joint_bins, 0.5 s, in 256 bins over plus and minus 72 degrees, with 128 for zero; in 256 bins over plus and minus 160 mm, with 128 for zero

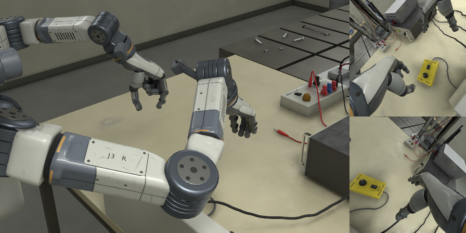R joints 66 42 -56 92 -120 76 -147, 538 -148 1080, -9 9 -99, 98 18 -7, 96, tips 15 -12 123, 21 106 124, 4 106 125, -13 107 122, -28 104 102. L joints 83 41 -79 103 67 -70 44, 491 67 1098, -9 -5 -99, -93 37 7, 22, tips 15 -21 124, 16 -71 125, 6 -43 74, -10 -40 66, -21 -39 59. Torso joints 685. Camera -101 -783 1635, 54 69 -48, 78 -63 -2

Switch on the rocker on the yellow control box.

117 117 123 107 132 107 110 255 128 128 128 128 128 128 128 128 128 128 128 128 128 128 128 112 103 123 94 131 150 97 66 128 127 128 127 126 128 128 128 128 128 128 128 127 128 128 128
